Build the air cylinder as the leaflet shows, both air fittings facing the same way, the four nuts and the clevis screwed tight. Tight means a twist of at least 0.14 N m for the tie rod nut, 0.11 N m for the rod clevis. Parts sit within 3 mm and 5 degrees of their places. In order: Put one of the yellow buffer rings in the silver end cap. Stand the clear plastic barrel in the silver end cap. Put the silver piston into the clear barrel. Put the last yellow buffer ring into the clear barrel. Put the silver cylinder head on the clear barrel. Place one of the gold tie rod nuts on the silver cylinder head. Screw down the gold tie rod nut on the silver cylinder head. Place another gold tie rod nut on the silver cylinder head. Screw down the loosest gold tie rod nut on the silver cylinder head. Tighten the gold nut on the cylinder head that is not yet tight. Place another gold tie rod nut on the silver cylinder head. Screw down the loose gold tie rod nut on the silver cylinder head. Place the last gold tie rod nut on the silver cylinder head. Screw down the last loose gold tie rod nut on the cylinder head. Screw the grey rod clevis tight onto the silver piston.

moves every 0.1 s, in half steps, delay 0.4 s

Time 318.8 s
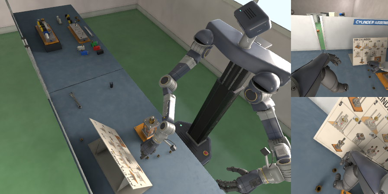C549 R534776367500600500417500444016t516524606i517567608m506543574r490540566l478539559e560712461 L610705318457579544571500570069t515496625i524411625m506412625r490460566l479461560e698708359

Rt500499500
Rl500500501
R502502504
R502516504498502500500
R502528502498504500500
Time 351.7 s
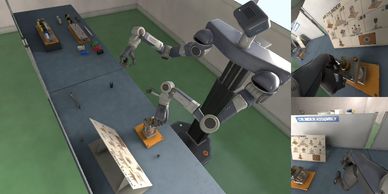C549 R496704482526579444409500458009t518530606i518564608m507543574r490540566l479539560e564713543 L544746408501600500520500598009t517470606i517435608m506457574r490460566l479461560e607703383

L485498531e475486525
L457498516
L462500490t501500500
L485500469t501500500
L524498465
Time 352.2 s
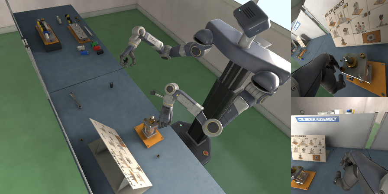C549 R496704482526579444409500458009t518530606i518564608m507543574r490540566l479539560e564713543 L551746407500600500520499598009t518470606i518436608m506457574r490460566l479461560e611705380

L549498482
L546498508
L523498527t496497498
L485500531
L457500518e469478529
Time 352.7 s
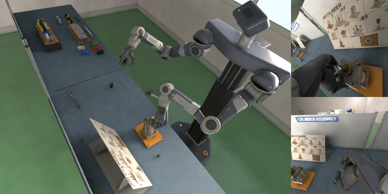C549 R496704482526579444409500458009t518530606i518564608m507543574r490540566l479539560e564713543 L545746405500600501520499598010t520471607i518436608m506457574r490460566l479461560e609704380

L462500490e484478505
L485500467
L524498465
L549498482
L548500508t497499500
